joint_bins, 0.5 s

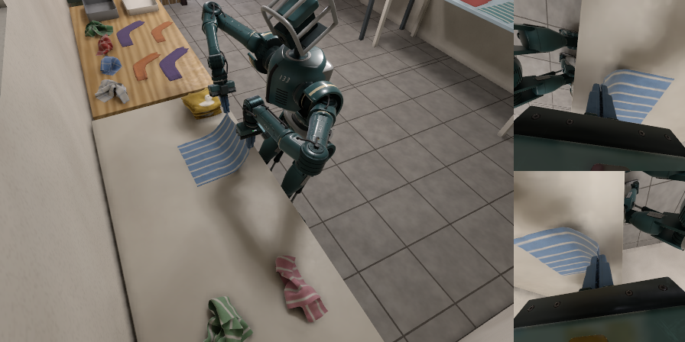R joints 124 54 -120 136 -71 49 -18, 315 -98 988, 3 45 -89, -100 0 -3, 2. L joints 103 52 -92 136 100 -85 -6, 312 146 989, 3 -9 -100, 100 1 3, 2. Torso joints 369. Base. Camera 682 944 1879, -29 -57 -77, -90 44 1

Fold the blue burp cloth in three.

123 126 123 134 121 124 136 1 127 128 118 135 124 135 134 12 128 128 128 128
